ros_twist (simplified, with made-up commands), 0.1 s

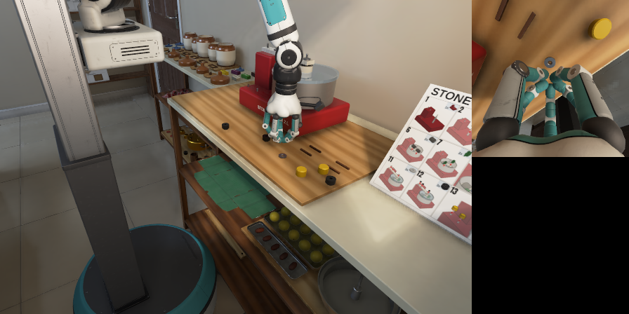R 428 -319 915, 0 0 -100, -98 20 0, 12, tips 0 -18 142, 11 -4 140, 7 10 141, -7 10 141, -11 -4 140. Base. Camera -114 -933 1347, 45 72 -53, 85 -52 0

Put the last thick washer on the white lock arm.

twist: {linear: {x: 0.000, y: 0.000, z: 0.000}, angular: {x: 0.00, y: 0.00, z: 0.00}}
gripper: {position: 0.034}
thumb: {thumb_x: 0.000, thumb_y: 0.000, thumb_z: 0.000}
index: {index_x: 0.000, index_y: 0.000, index_z: 0.000}
middle: {middle_x: 0.000, middle_y: 0.000, middle_z: 0.000}
ring: {ring_x: 0.000, ring_y: 0.000, ring_z: 0.000}
little: {little_x: 0.000, little_y: 0.000, little_z: 0.000}
cmd_vel: {linear: {x: 0.000, y: 0.000}, angular: {z: 0.00}}
